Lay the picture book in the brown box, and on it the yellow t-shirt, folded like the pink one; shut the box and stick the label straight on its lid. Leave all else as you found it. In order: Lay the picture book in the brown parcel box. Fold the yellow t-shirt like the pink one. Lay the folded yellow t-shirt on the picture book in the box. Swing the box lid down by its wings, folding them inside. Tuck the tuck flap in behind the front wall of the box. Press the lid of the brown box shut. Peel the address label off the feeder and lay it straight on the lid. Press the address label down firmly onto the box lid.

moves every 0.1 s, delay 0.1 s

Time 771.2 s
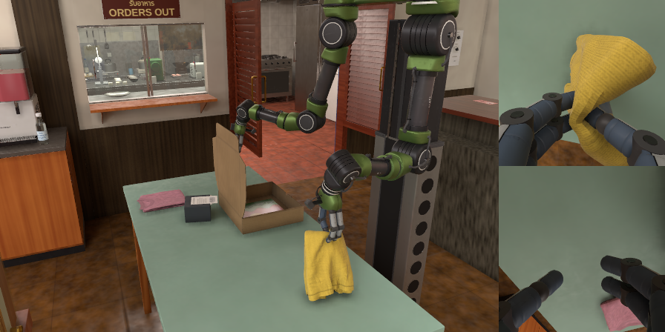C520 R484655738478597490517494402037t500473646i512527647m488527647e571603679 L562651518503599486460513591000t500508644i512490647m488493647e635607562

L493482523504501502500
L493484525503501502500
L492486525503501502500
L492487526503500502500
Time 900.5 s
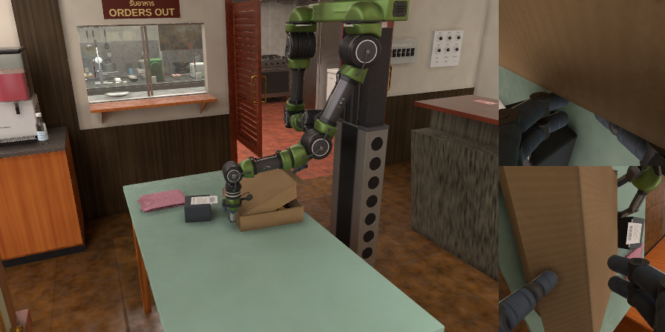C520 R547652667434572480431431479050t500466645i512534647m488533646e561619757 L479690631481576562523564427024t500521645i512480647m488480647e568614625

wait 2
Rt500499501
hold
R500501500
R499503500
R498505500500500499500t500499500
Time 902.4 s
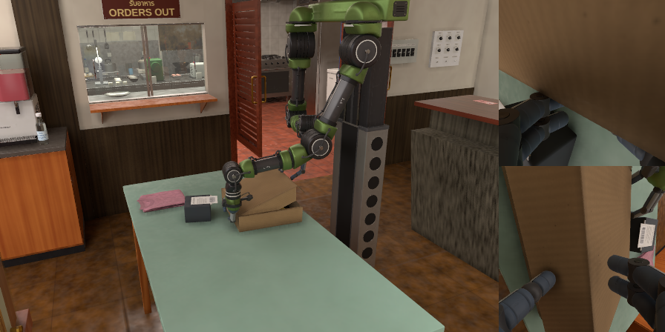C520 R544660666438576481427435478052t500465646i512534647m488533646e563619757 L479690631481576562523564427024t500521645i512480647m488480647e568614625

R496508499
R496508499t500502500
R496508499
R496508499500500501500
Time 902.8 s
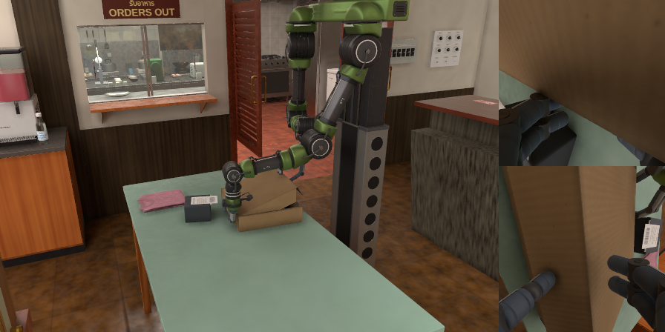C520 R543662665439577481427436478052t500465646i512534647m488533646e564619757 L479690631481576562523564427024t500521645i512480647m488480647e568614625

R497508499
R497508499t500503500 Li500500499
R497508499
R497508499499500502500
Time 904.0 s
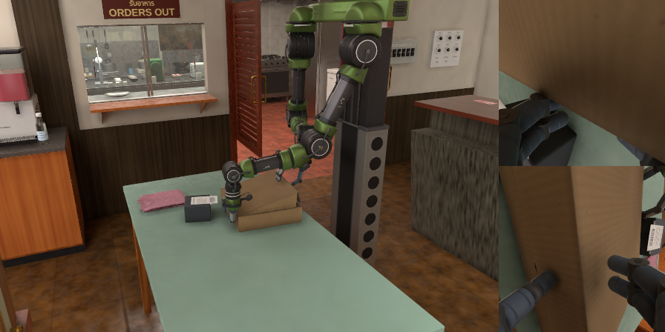C520 R541669665436574480429433478051t500466646i512534647m488533646e564619758 L479690631481576562523564427024t500521645i512480647m488480647e568613625

R499501499 L502500501
hold
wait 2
R498500499
hold
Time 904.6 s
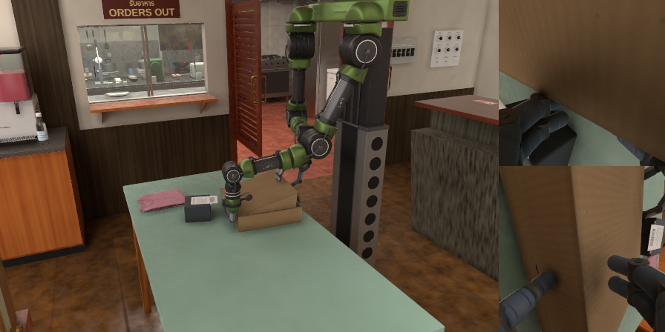C520 R541670665436574480429433478051t500466646i512534647m488533646e564619758 L479690631481576562523564427024t500521645i512480647m488480647e568613625

R497500499 Li500498500
R496499498
R496499498
R496499498
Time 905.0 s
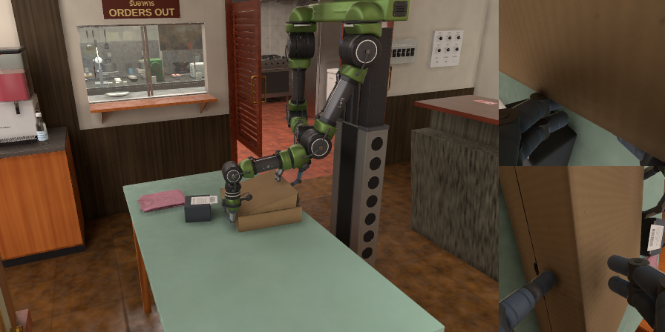C520 R540670665436574480429433478051t500465646i512534647m488533646e564619758 L479690631481576562523564427024t500521645i512480646m488480647e568613625

Rt500505499
R497499499
hold
R498499499
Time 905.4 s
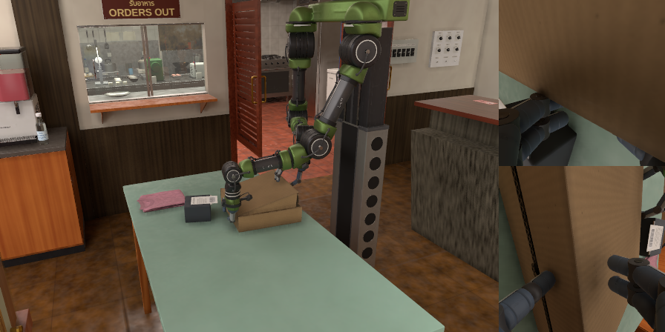C520 R539669664436574480429433478051t500465645i512534647m488533646e565619758 L479690631481576562523564427024t500521645i512480646m488480647e568613625

hold
Rt500505500
hold
Rt500506500
R499500499 Li500497501
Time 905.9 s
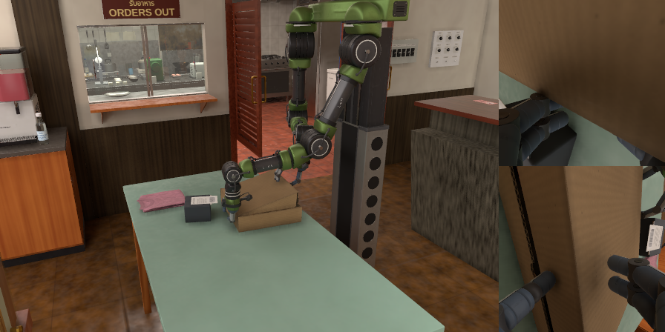C520 R539669664436574480429433478051t500465645i512534647m488533646e565619758 L479690631481576562523564427024t500521645i512480646m488480647e568613625

R499501499
R498502499500500500500
R498503499500500499500
R498503499501500498500
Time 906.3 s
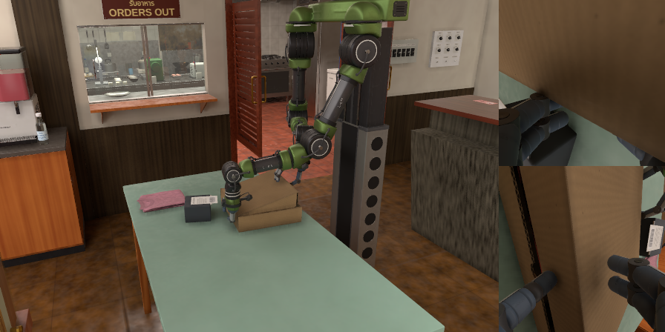C520 R539670664436575480429433478049t500467645i512534647m488533646e565619757 L479690630481576562523564427024t500521645i512480647m488480647e568613625

R498504499501500497500
R498505499501500497500t500503500
R498505499501500497500t500502500
R498505499501500497500
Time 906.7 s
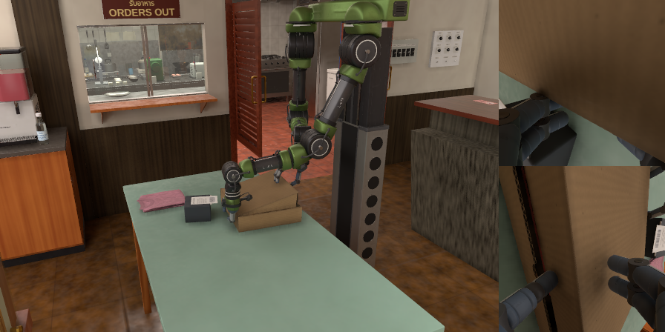C520 R539671664440577481426437477049t500468645i512534647m488533646e566619756 L479690630481576562523564427024t500521645i512480647m488480647e568613625

R498505499501500497500t500501500
R498505499501500497500
R499505499500500497500t500501500
R499504499500500498500
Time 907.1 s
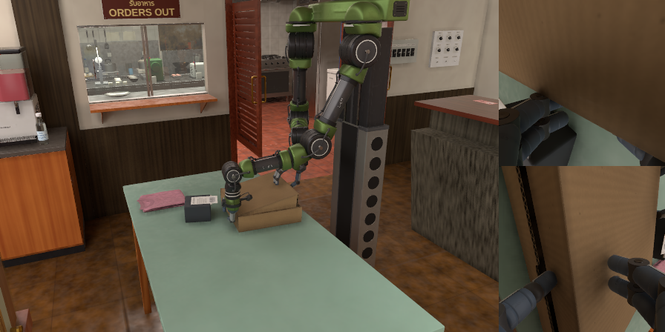C520 R539673664443580482423441476050t500467645i512534647m488533646e566619755 L479690630481576562523564427024t500521645i512480647m488480647e568613625

R499503499500500498500
R499502499
hold
hold
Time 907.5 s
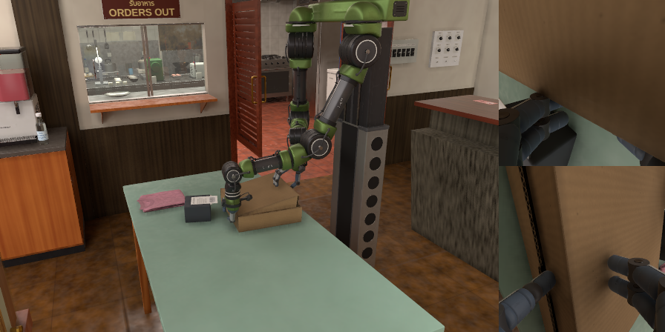C520 R538674664446582483422443475051t500466645i512534647m488533646e567619755 L479690630481576562523564427024t500521645i512480647m488480647e568613625

hold
R501500500
R502500500500500500500
R504500501
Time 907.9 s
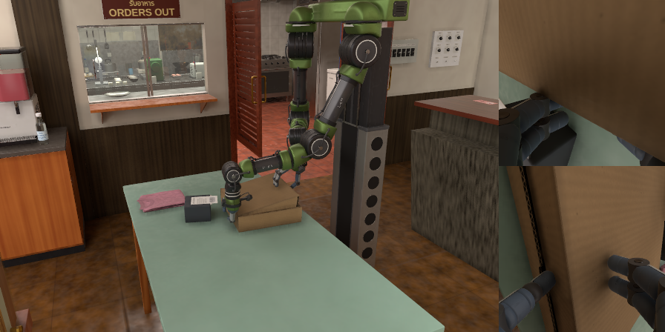C520 R539674664446582483422443475051t500466645i512534647m488533646e567619755 L479690630481576562523564427024t500521645i512480647m488480647e568613625

R505499501
R507499502500500500500
R508499503500500499500 Li500498500
R509500503
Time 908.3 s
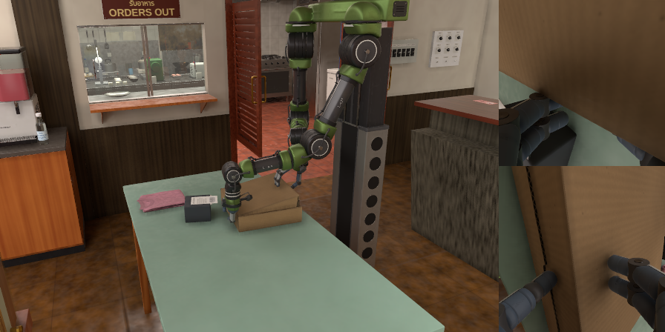C520 R541674665447583483421444475049t500467645i512534647m488533646e566619755 L479690631481576562523564427025t500521645i512479647m488480647e568614625

R510500503501500498500t500499500
R510500503501500498500
R509501503501500497500i500499500
R507504503t500499500
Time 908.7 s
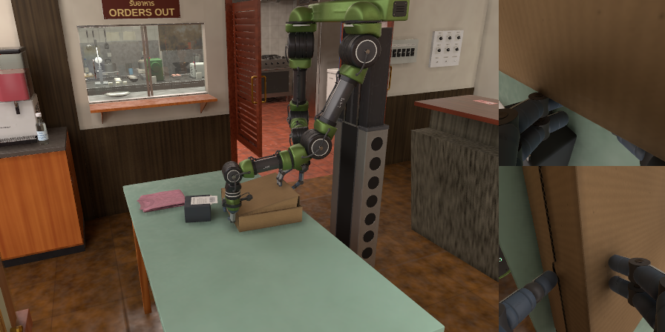C520 R544674666448584484420446475051t500467645i512535647m488535647e566619756 L479690631481576562522564427025t500521645i512479647m488480647e568614625

R505507502501500498500m500498500 Li500500499
R504509502i500497499m500497500 Li500501500
R503509501i500496499
R502509500500500499500m500497500
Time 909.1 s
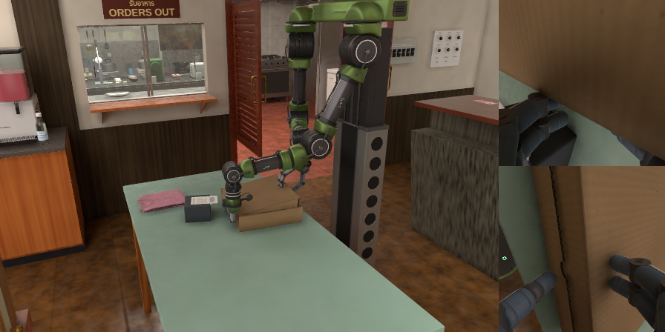C520 R545677666450585485419447474051t500466645i512534646m488534647e566619756 L479690631481576562522564427025t500521645i512479647m488480647e568614625

R502509500i500497500m500497500 Li500501500
R501509500i500497500
R501508500i500497500 Li500501500
R501507500
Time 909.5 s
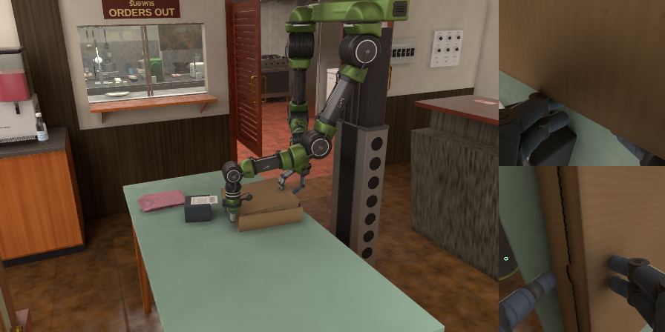C520 R545680666450585485419448474050t500466645i512533646m488533647e566619756 L479690631481576562522564427025t500521645i512479647m488480647e568614625

R501505500
hold
hold
hold
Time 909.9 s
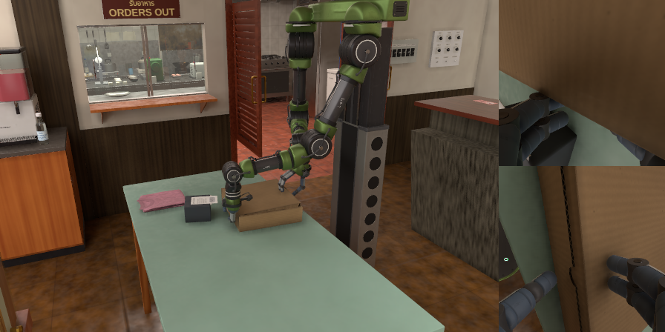C520 R545681666450585485419448474050t500466645i512533646m488533647e566619756 L479690631481576562522564427024t500521645i512480647m488480647e568614625

hold
R501502500
hold
R501503500
R501503500i500499500m500498499
R501504500
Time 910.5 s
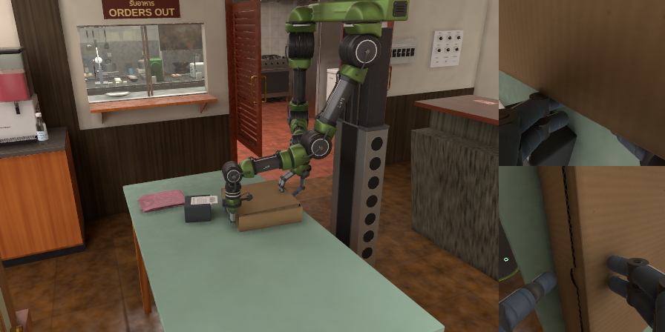C520 R545682666450585485419448474050t500466645i512533646m488533647e566619756 L479690631481576562522564427024t500521645i512480647m488480647e568614625

R501504500
R501503501
R501503501m500499500
R501504501
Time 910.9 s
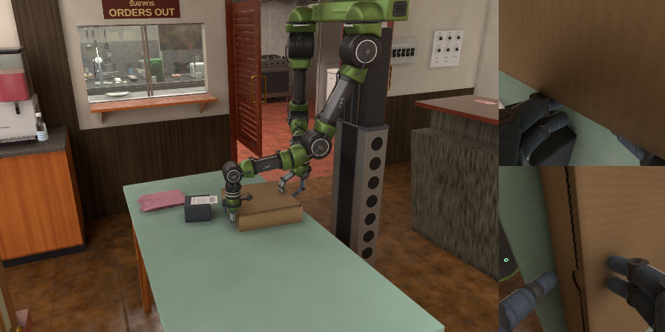C520 R545683666450585484419448474049t500466645i512533646m488532646e566619756 L479690631481576562522564427024t500521645i512480647m488480647e568614625

R501504501
R501504501
R501505500
R500506500m500498501
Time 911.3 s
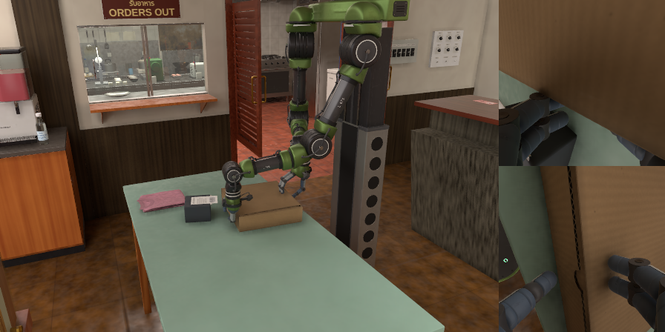C520 R545684666450585484419447475051t500466645i512534646m488534646e566619756 L479690631481576562522564427024t500521645i512480647m488480647e568614625

R500506500
R500499500i500497501
Ri500496501
hold
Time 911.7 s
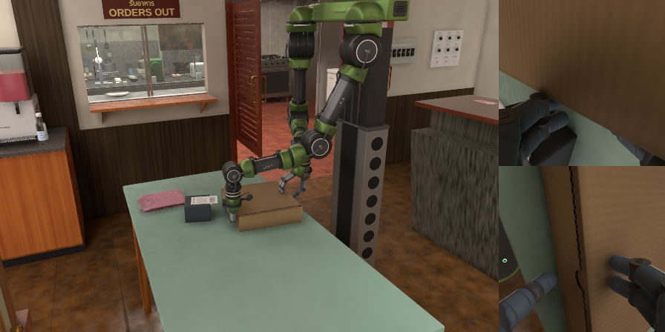C520 R545683666449585484419447474050t500466645i512534647m488533647e566619756 L479690631481576562522564427024t500521645i512480647m488480647e568614625

hold
Ri500497500m500498500
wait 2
R500502500i500497499m500499500
R500503501
R501504501
